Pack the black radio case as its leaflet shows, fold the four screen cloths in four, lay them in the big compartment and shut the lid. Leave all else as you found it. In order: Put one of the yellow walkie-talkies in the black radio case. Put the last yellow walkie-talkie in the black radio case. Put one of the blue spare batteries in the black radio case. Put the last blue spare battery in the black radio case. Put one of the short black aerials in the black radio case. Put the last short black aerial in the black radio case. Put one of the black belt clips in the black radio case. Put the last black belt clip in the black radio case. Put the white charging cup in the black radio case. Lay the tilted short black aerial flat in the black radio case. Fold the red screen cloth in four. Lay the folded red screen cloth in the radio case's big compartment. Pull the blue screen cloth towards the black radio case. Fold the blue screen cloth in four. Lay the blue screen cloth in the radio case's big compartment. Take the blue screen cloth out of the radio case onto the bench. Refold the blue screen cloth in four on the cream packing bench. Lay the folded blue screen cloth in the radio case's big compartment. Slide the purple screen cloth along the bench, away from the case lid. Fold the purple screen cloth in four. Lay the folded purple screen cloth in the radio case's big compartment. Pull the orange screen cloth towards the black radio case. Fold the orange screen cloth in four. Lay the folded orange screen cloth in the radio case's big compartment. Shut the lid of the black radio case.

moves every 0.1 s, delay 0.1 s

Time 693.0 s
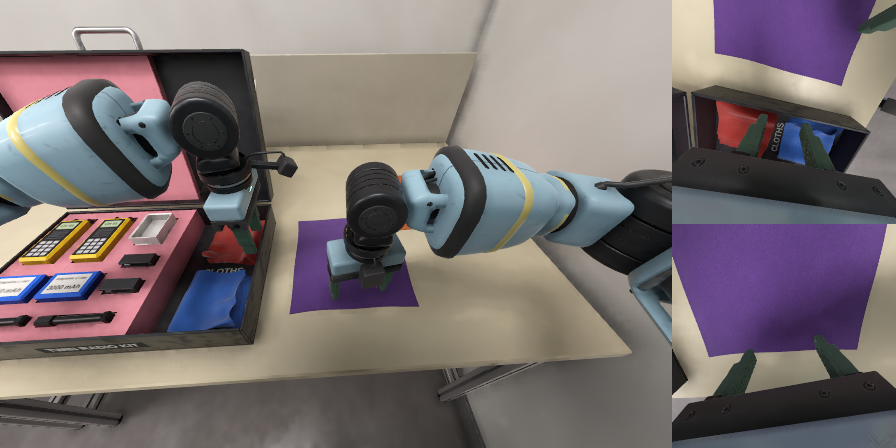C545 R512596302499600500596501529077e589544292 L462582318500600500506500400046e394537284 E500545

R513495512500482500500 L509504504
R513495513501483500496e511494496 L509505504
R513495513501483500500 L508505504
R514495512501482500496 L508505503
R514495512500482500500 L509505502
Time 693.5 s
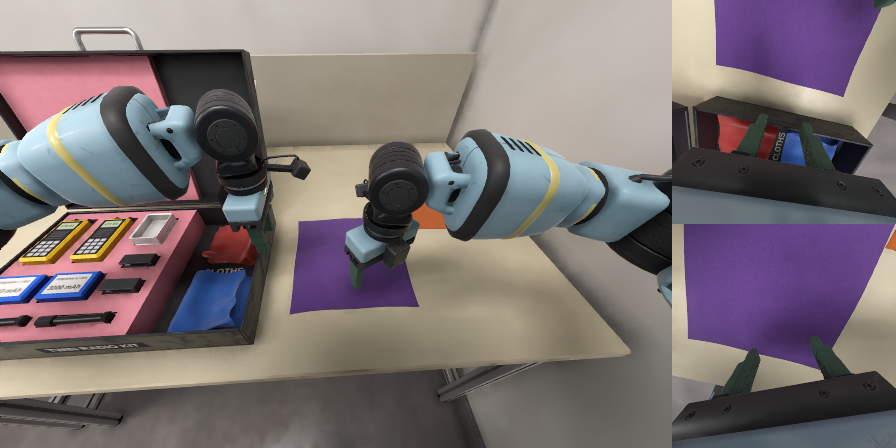C545 R519594309499600500581501559066e595542290 L467585320500600500506500400046e398538286 E500545

R514495513500482500496 L509505503
R513496512500482499500 L508505503
R512497512501482499497 L508506503
R510499512501483500500 L508506503
R509501511500483500497 L508505502
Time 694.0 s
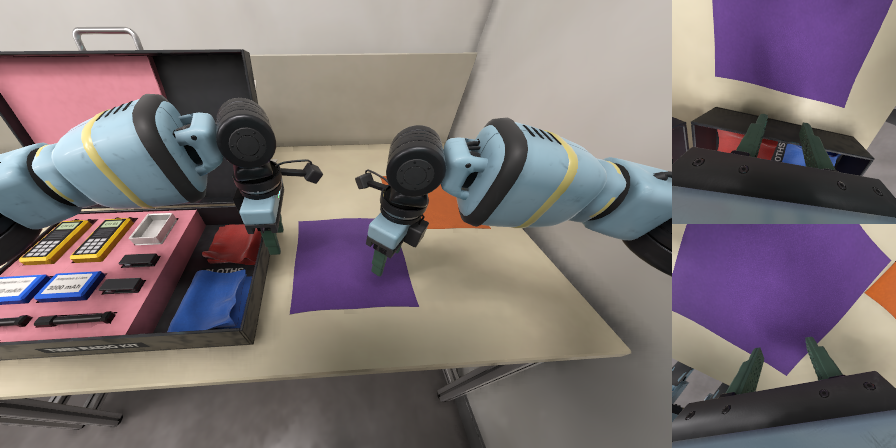C545 R526592316499600500556501583059e599542289 L471588322500600500506500400046e402540289 E500545

R509502511500482500500 L508505502
R508502512501482500497 L508506503
R508502512501482500500 L508507503
R507503511500482500497e502498499 L508507502
R508503511500482500500 L508507502
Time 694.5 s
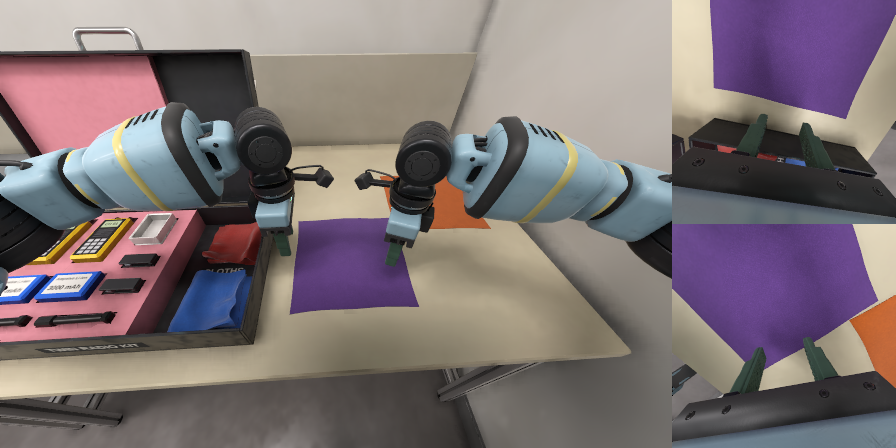C545 R530593322499600499525501597050e600543288 L476591323500600500506500400046e406542290 E500545

R508502511501483500497 L508506502
R507502511501484500500 L507506502
R505502509500486500500 L506505502
R504502507500489499500 L504504501
R503502505500492499500 L503503501
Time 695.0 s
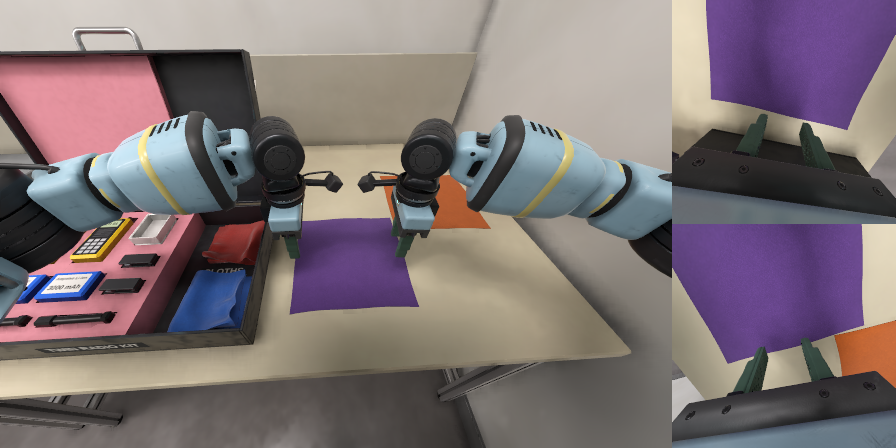C545 R534594327499600499498501600047e601543288 L479594324500600500506500400046e409543292 E500545

R502501503500496500500 L502502501499499500500
hold
L500500500500500500500
hold
L500501500
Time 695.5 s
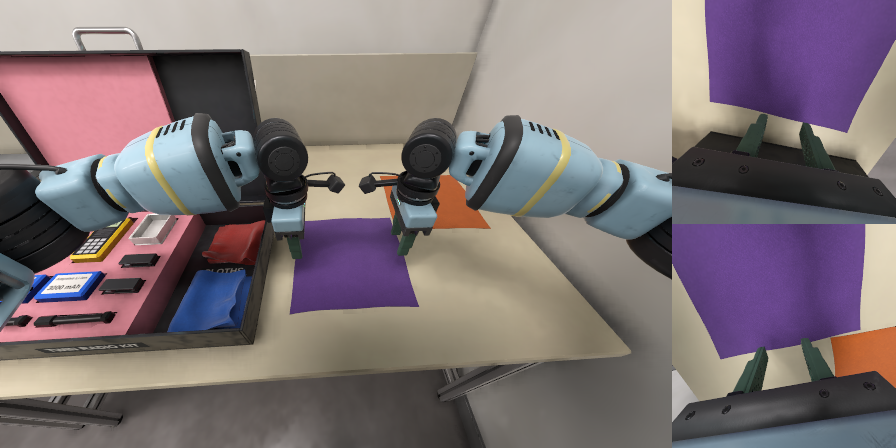C545 R534594328499600499494501600047e601544288 L480595324500600500507500400046e410543292 E500545

R501503500 L500503500
R501507500501499500500 L501507500
R501511500 L502511500e500502500
R502513500 L503514500500500499500
R502514500500500499500 L502515500
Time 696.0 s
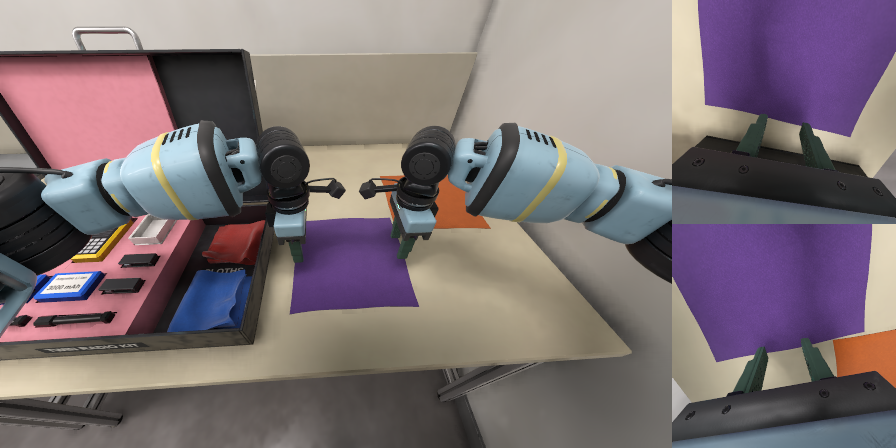C545 R535598328499600500493500600047e601546287 L480599324500600500507500400046e410545292 E500545

R501514500 L501515500
R500511500 L501512500
R500507500 L501508500501500500500
R500503500
hold
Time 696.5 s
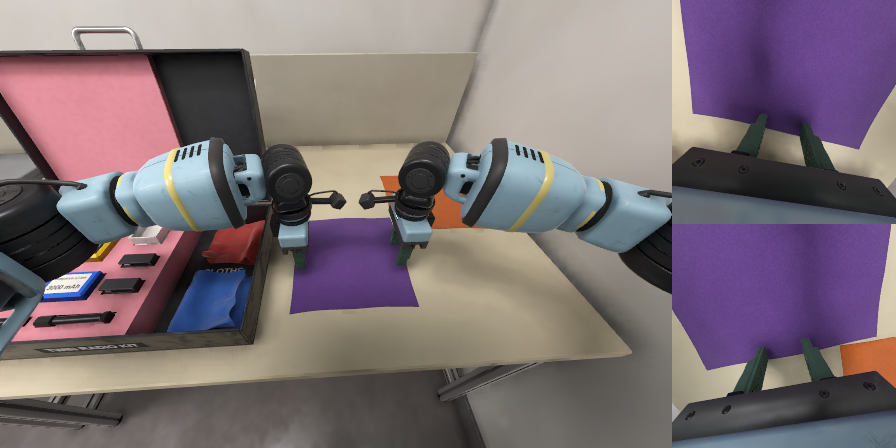C545 R535603328500600500493500600047e601548287 L481604324500600501507501400046e410548292 E500545

hold
R500501500 L500501500
R500502500 L500503500
R500503500 L500504500
R500504500 L500503500
R500504500 L500503500
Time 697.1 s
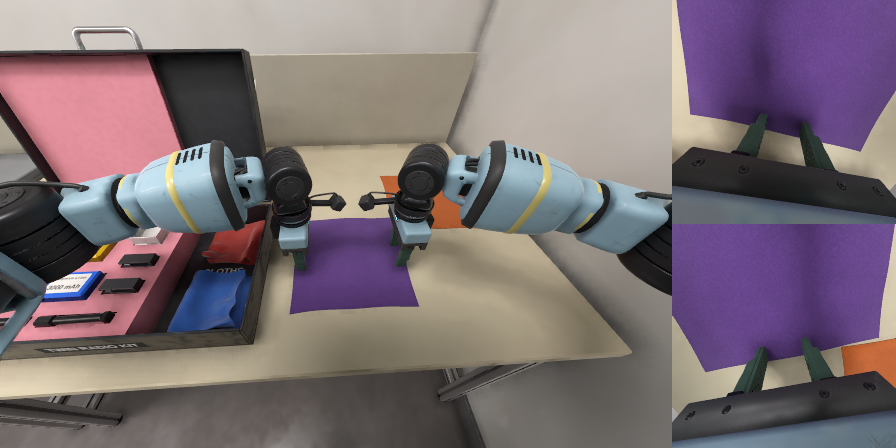C545 R535604328500600500493500600047e601549287 L481605324500600501507501400046e410548292 E500545

R500504500 L500504500
R500504500500500500497 L500504501
L500505501
R500504500500500500493 L500505500500500500493
L500504500
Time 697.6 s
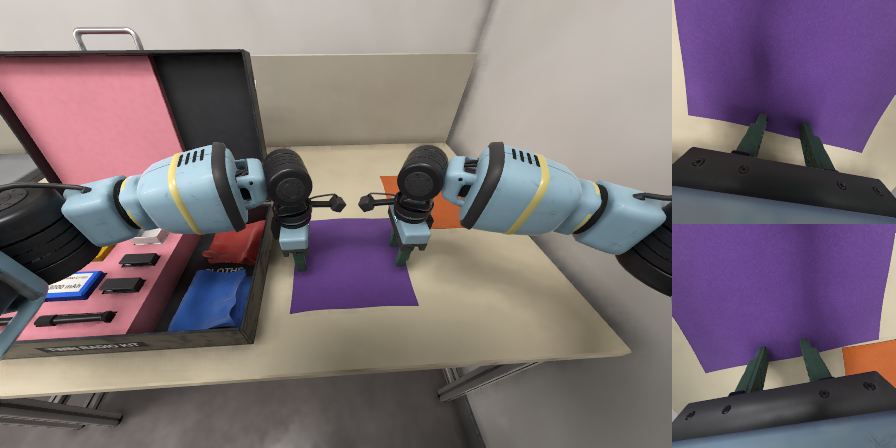C545 R535604328500600500493500600039e601549288 L481606324501600500507500400040e410549292 E500545

hold
hold
R501503500500500500495 L500504501500500500496
hold
hold
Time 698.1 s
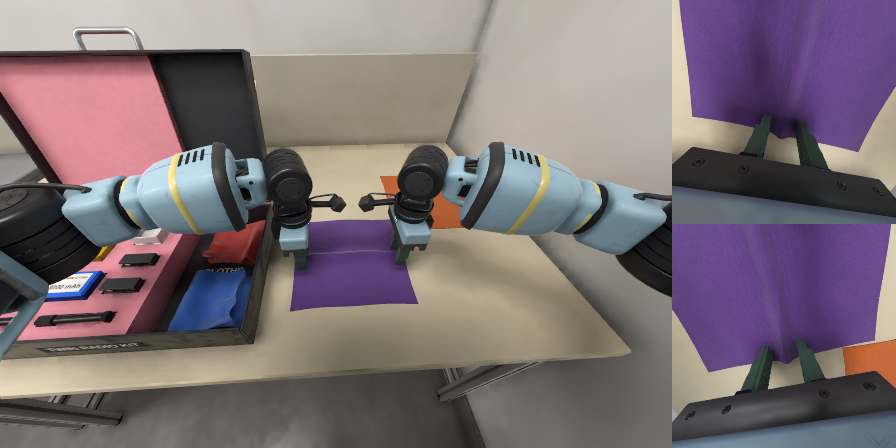C545 R535604328500600500493500600034e601549287 L481606324501600500507500400035e410549292 E500545

R500504500
R500504501500500500495 L499503501501500500494
hold
L500504501
hold
R501504500500500500495 L500504501500500500495
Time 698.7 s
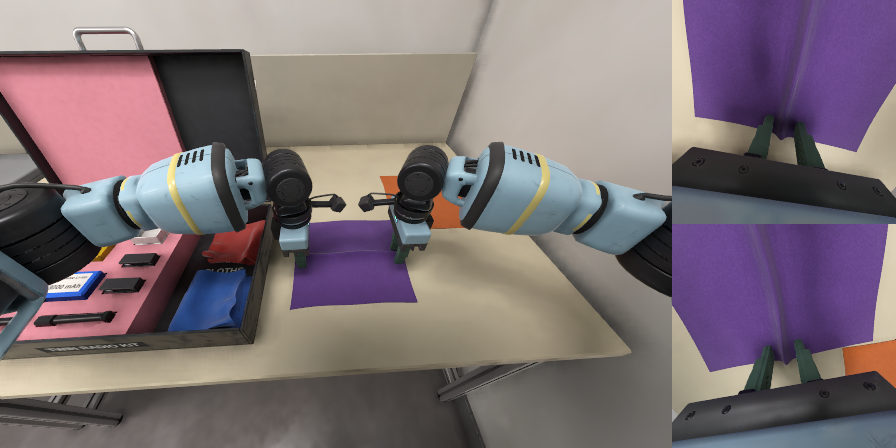C545 R535604328500600500493500600030e601549288 L481606324501600501507501400030e410549292 E500545

hold
hold
hold
R501503501500500500495 L499504500500501500495
R501504501
hold
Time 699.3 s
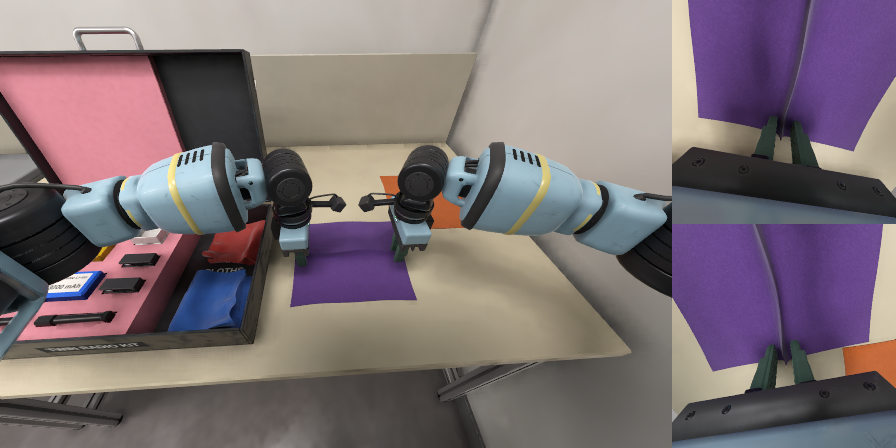C545 R535604328500600500493500600020e601549287 L481606324501600500506500400020e410549292 E500545

R500504500
R500504500500500500495 L500504501500500501495
hold
hold
hold
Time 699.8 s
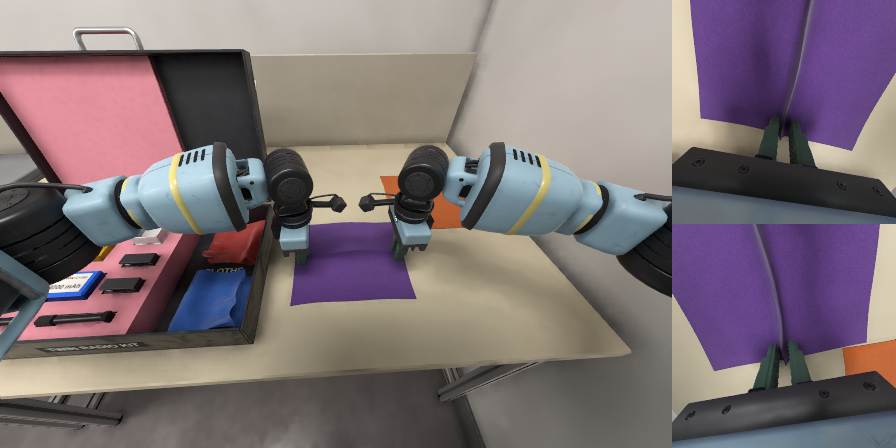C545 R535604328500600500493500600015e601549287 L481606324500600500506500400015e411549292 E500545

R501504501500500500493 L499504500500500500493
R501504501500500500493 L499504500500500500493
R500504500500500500495 L500504500500500500495
hold
hold
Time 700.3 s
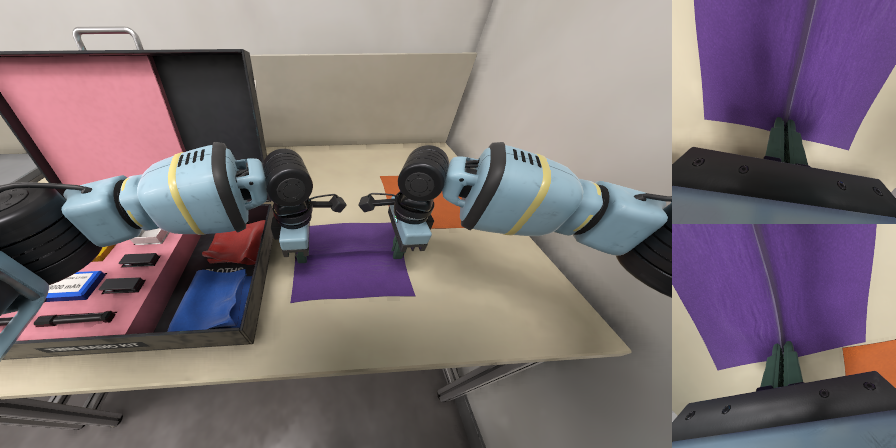C545 R535604328500600500493499600002e601549287 L481606324500600501506501400002e410549292 E500545

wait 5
R501498501 L499499500
R501492501 L499492500
R501484501 L500484501
R500478501 L500478501
R500475502 L499475501
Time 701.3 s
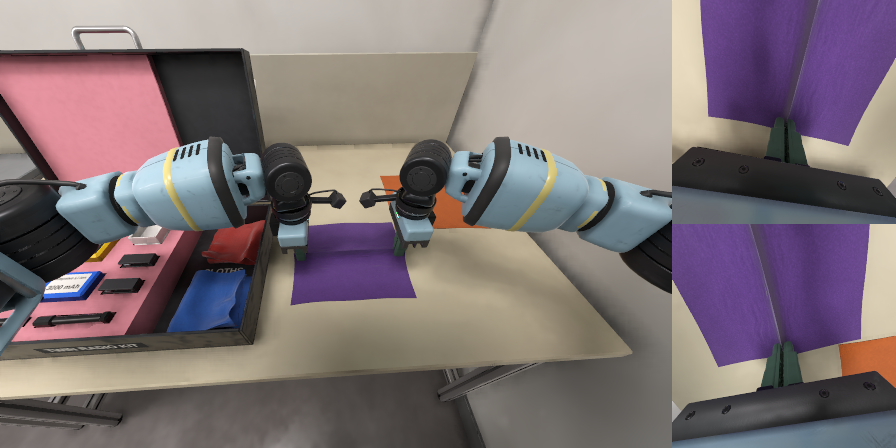C545 R535600328500600500493500600002e601546287 L481601324500600500506500400002e410546292 E500545

R501475502500501499500 L499475501499500500500
R501474501 L499475501
R501474501 L499474501e501485500
R501475501 L499474501e502483500
R500475502 L500474501
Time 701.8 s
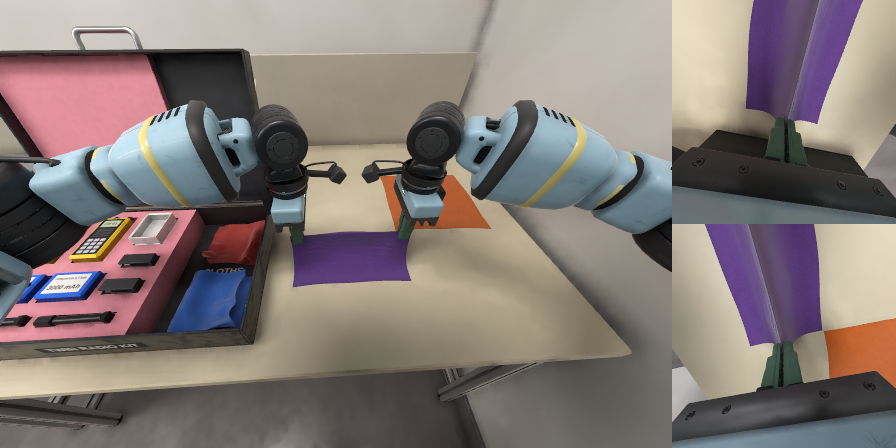C545 R535586329500600500494500600002e601540288 L481587325501600500506500400002e411539292 E500545

R500475501 L500475500
R501478498e500487499 L499478498
R501487493e504491497 L500487493
R501498488e506499497 L500498488
R502508484499500500500e509505496 L500508484
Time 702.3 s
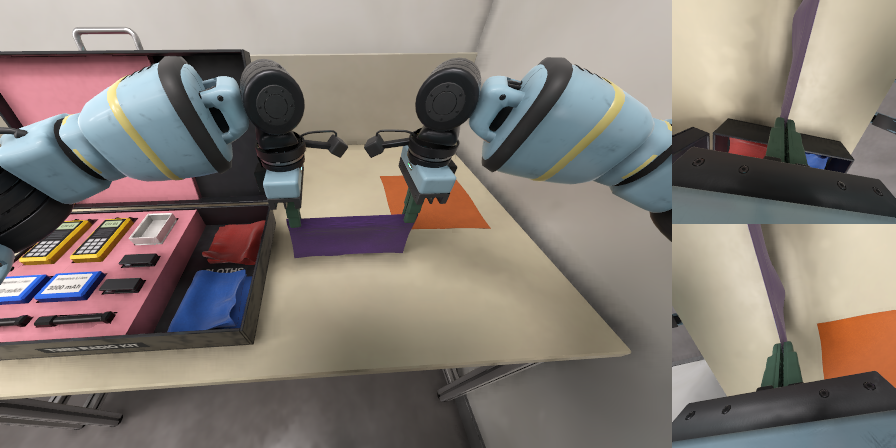C545 R535576327500600501494499600002e601536287 L481577323500600500506500400002e411535292 E500545

R502515481e509507496 L501514482
R501517481 L501516481
R502519481500500500500 L501518481
R502518481 L501519481
R502517481 L501518481e495506498
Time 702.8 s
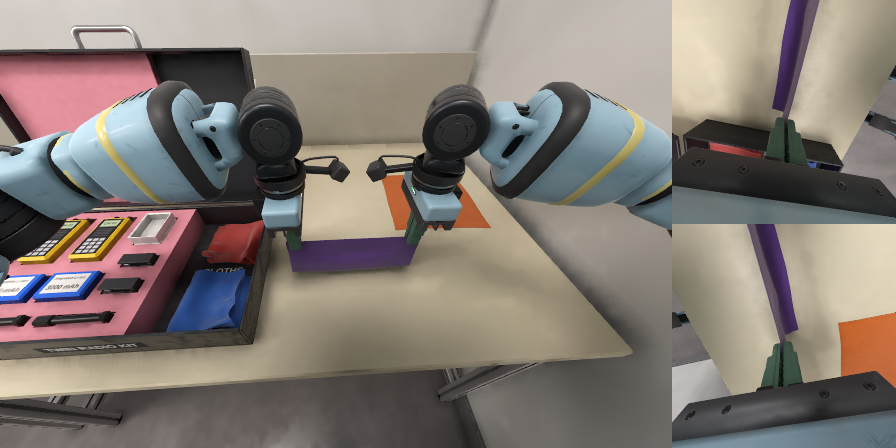C545 R536583317500600500493500600002e606539284 L481584313501600500506500400002e408539291 E500545

R501518481 L501518481
R501518481 L501517482
R501519480 L501519481
R501517481 L501518481
R502517481 L501518481
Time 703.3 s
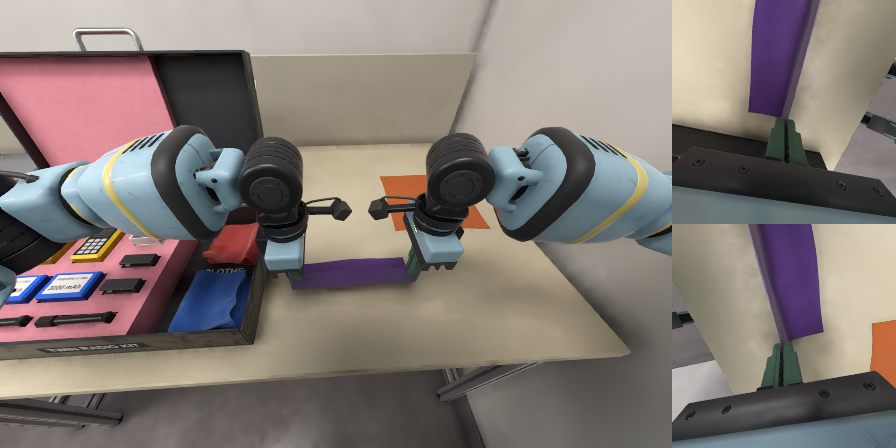C545 R537594307500600500494500600002e610545282 L482595303500600500506500400002e406545290 E500545

R501517481 L501517481
R501516483 L501516483
R501515485 L501514485
R501512488 L501511488
R501508491 L500508491
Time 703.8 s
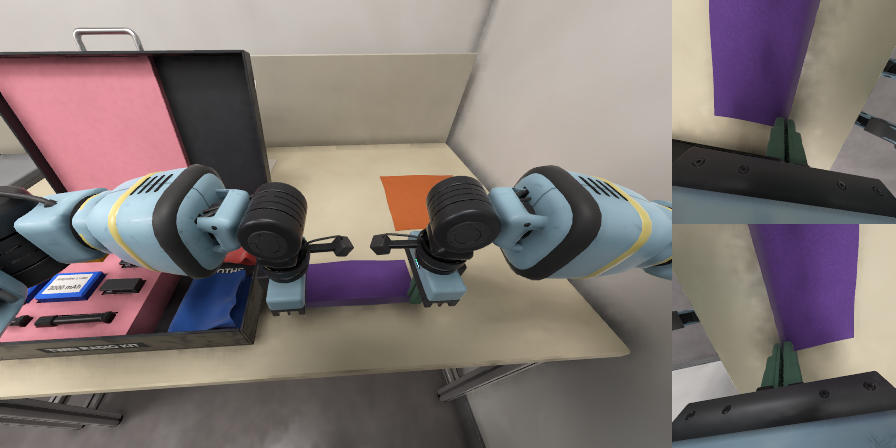C545 R537602297500600500494500600002e613549280 L483603294500600500506500400002e405550290 E500545

L500505496
R500501499
hold
hold
R500500498500500500510 L500499498500499500510
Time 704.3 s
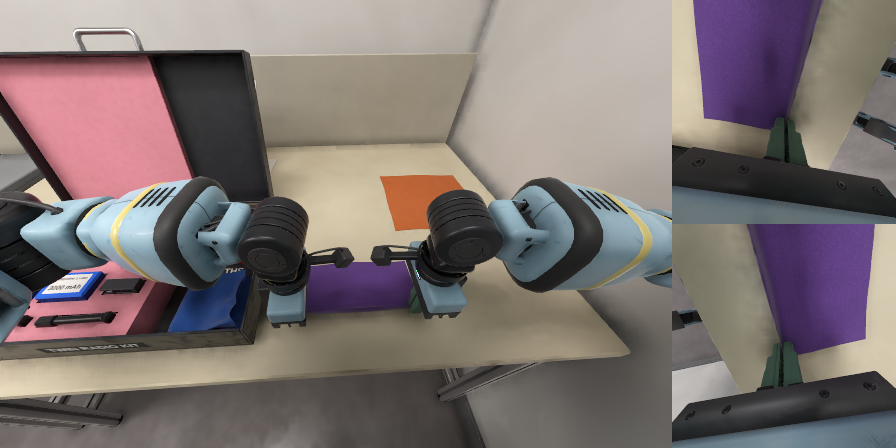C545 R537604296500600500494500600002e613550280 L483605292500600500506500400002e405550290 E500545

R500500497500500500518 L500499497500499501518
R501500495 L501499495e503495502
R501499493500500501514e503497498 L501499494500500500514
R500499492 L501499493
R500499493500500500506 L500499493500500500506
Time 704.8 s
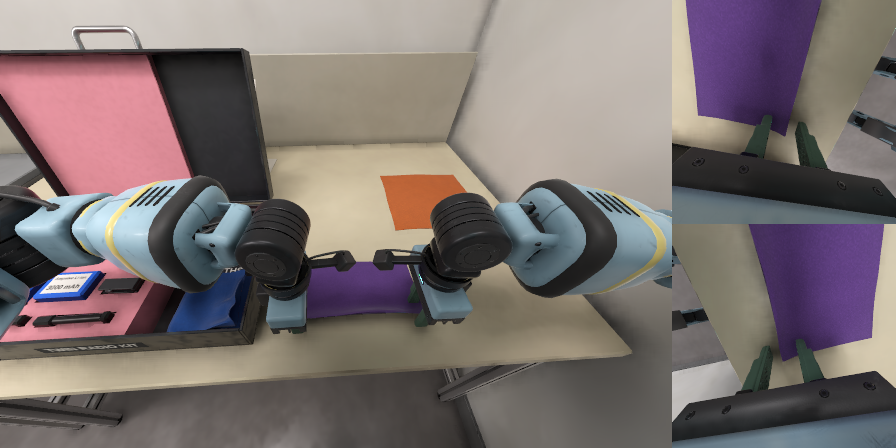C545 R538603293499600500494500600034e614549279 L483604289500600500507500400034e406548290 E500545

R500499494 L500498494
R500496495 L501496495
R500494496 L501495496
R501495497 L500495497
R500497496 L500497496
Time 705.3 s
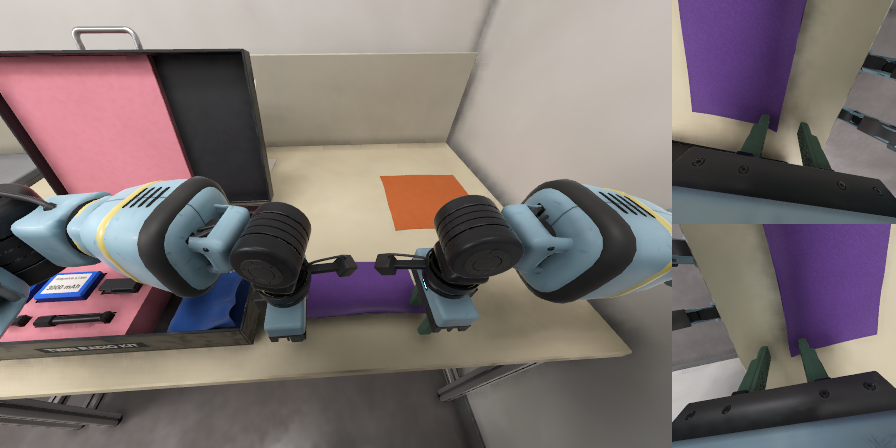C545 R538601290500600500494500600040e615548279 L483602287500600500507500400040e406548290 E500545

R500500494 L500500494
R500503494 L501503494
R501505495 L501505495
R500505496 L500505496
R500505497 L500505497
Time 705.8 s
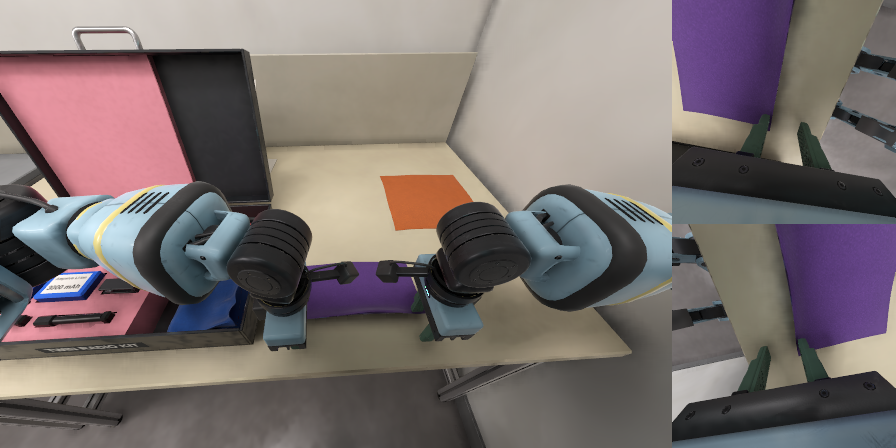C545 R538602287500600500494500600040e615549278 L483603284500600500507500400040e407549290 E500545

R500505498 L500505498
R500504498 L500504498
hold
hold
hold
R501491502500502500505 L500491501500497500500
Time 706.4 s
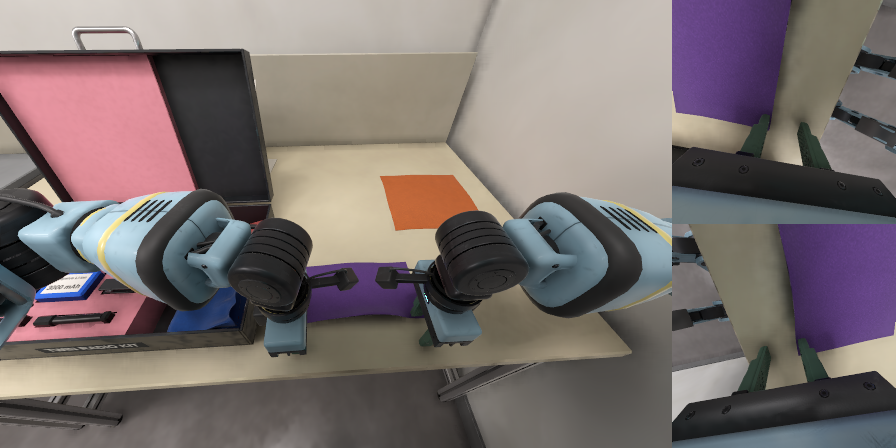C545 R538604287500600500494500600040e615550278 L483605283500600500507500400040e407550290 E500545

R501481504500506500511 L500482502501493499503
R501477509500510500500 L500479503501490499500
R502478515500513500504 L500482504500487499500
R503482522500516500500 L500487507500484500500
R504487526499517500504e499490501 L500492508499482500500
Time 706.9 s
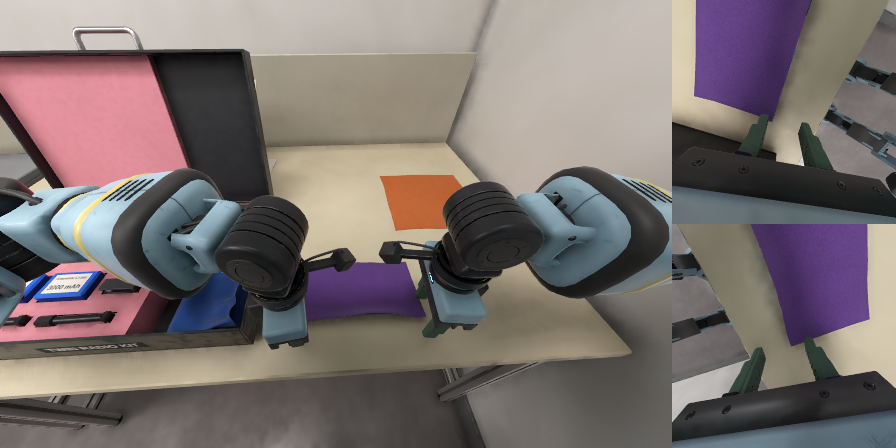C545 R539594292500600500510500599055e615545279 L484596285501600501524500403043e406545290 E500545

R505490528500518500500 L500495508499482499500
R505491528500518500505 L500496508500482499500
R504491528500518500500 L500496508500482499500
R504490528500518500504 L500495508500482499500
R504490528500518500500 L500495508500482500500
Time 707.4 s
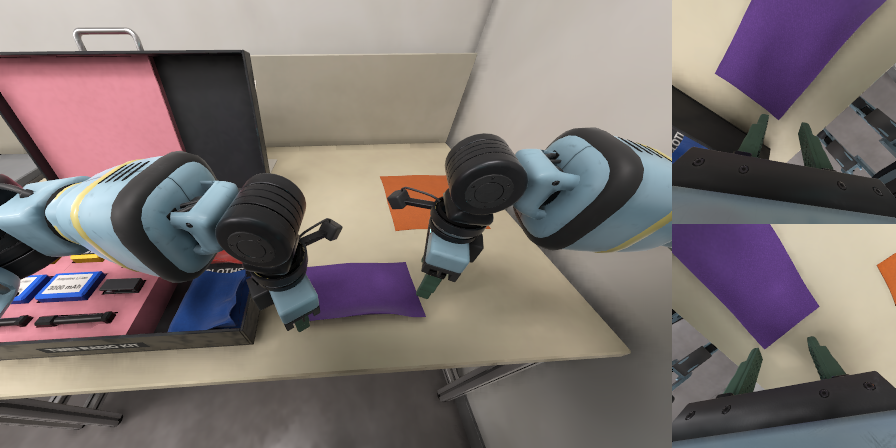C545 R541589307499600500543501590068e613542280 L483594289502600500556499417043e405544290 E500545

R505491528500518500504 L500496508500482500500e499494500
R505494528500518499500 L500498508500482499500
R506497528500518499504 L500500508499482499500
R507501527501518500500 L500502507499482499500
R507503527501519500503e494498504 L500503507500482499500
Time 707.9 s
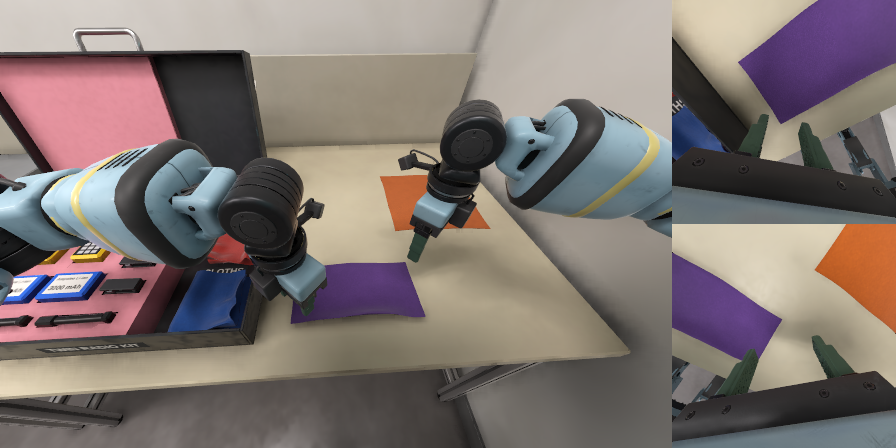C545 R544585322500600499571501571076e609541283 L483593294502600500580498441043e405543290 E500545

R507504527500519500500e492497505 L500504507500482499500
R507504527500518500504 L499504507499482499503
R507505527501518500500 L500504507499482499500
R508505526500518500503 L500504507499482500500
R508504526500518500500 L500503507500482500500
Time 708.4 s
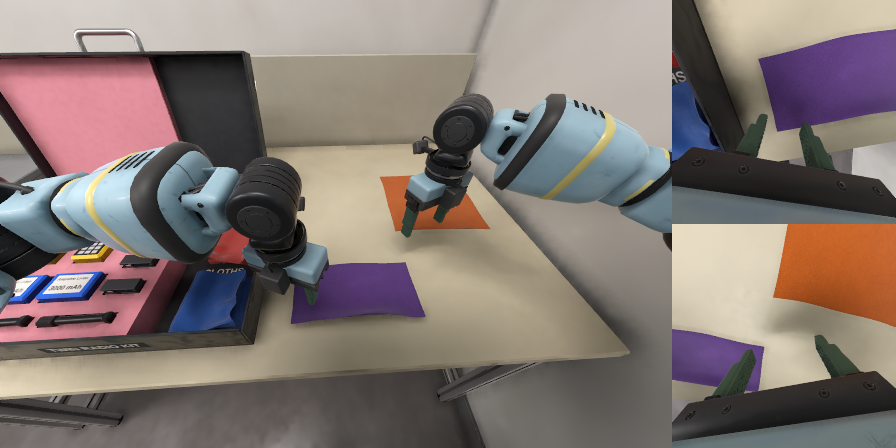C545 R547588337500600500591500542086e605541286 L483595297504600500596497471046e405545290 E500545

R508504526500518500503 L500504506500483499500
R506504525501516500500 L500504506500484499500
R506504522501514499500 L500503506499485499500e499499500
R505503517500511499500 L500502504499489499500
R504501512500509500500 L500501503500492500500
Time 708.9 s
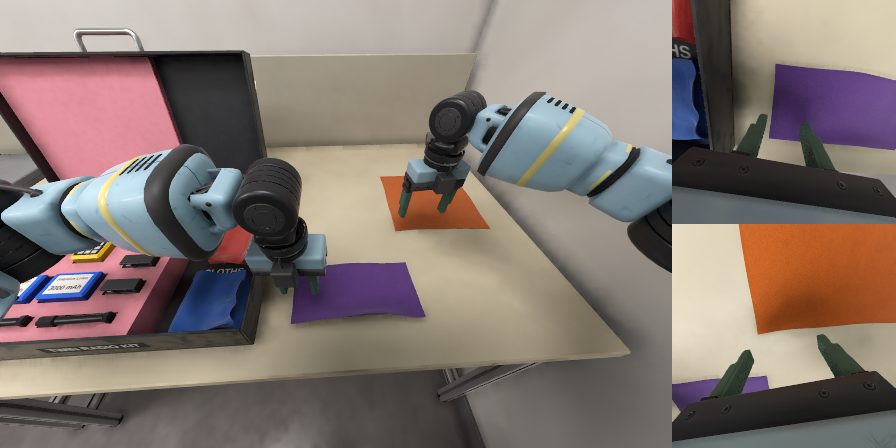C545 R551589349500600499599500513089e598542289 L483597301504600500600496502046e404545290 E500545

R501500506 L500501502
L500501500500499500500
hold
hold
L500502500
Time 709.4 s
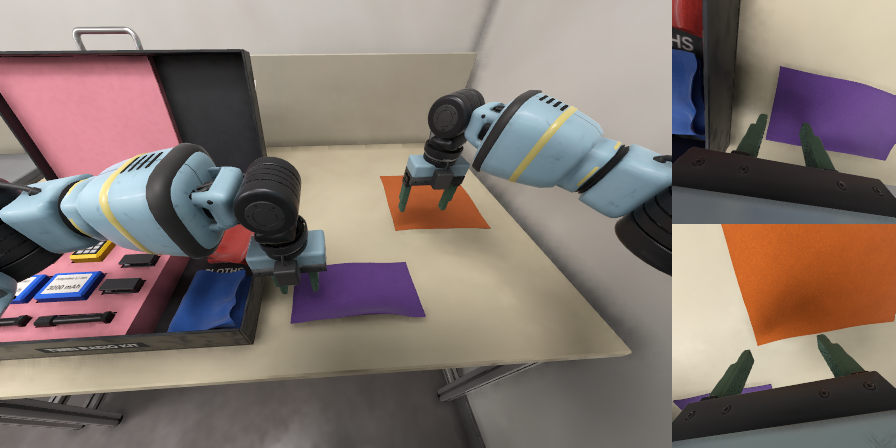C545 R552589352500600500600500507089e597542289 L483597301504600500600496507046e404545290 E500545

L500505501
L501509501
L501511501
L501512501
L500511501
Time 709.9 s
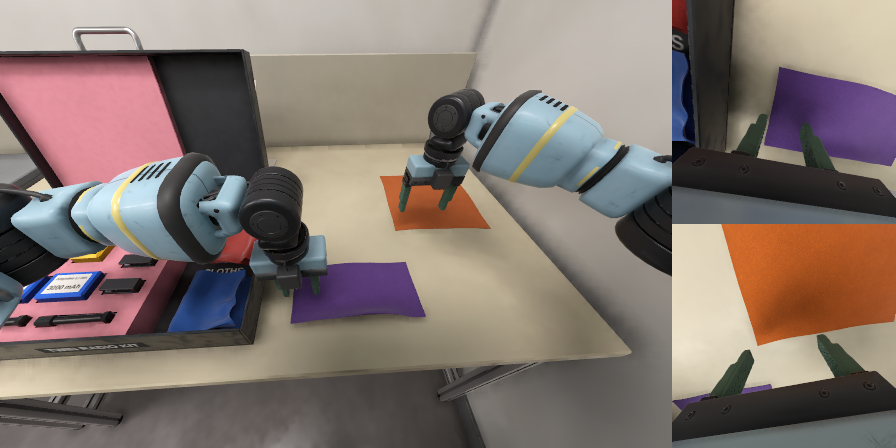C545 R552589352500600500600500507089e597542289 L484602301504600500600496507046e405548290 E500545

L500509501
L500506501
hold
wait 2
L500501500
L500502500
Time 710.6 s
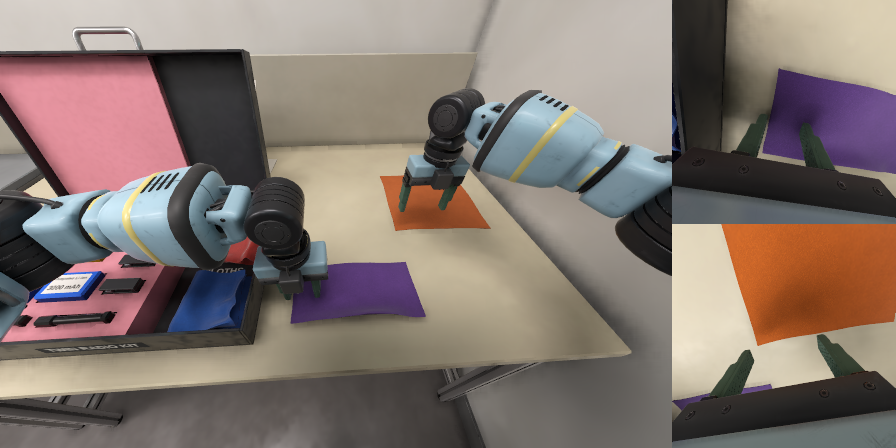C545 R552589352500600500600500507089e597542289 L484604302504600500600496507046e405550290 E500545

L500503500
L500504500
L500504500
L500503500
L500503500
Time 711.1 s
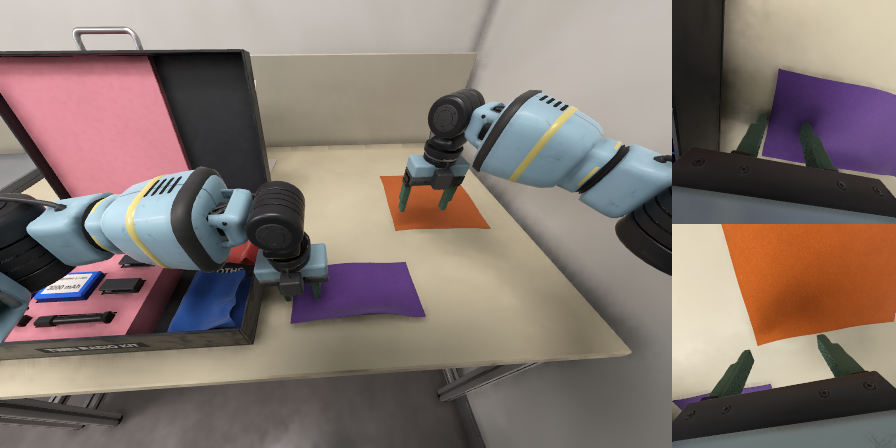C545 R552589352500600500600500507089e597542289 L484606302504600500600496507046e405551290 E500545

L500504500
L500504500500500500495
hold
hold
L502503500
L502503500500500499494
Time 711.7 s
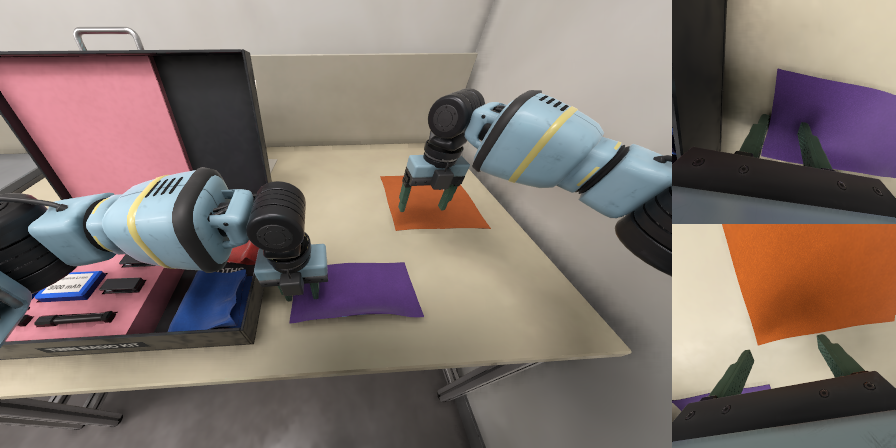C545 R552589352500600500600500507089e597542290 L483606302503600500600497507042e405551290 E500545

hold
hold
hold
L501503500500500499494
hold
hold
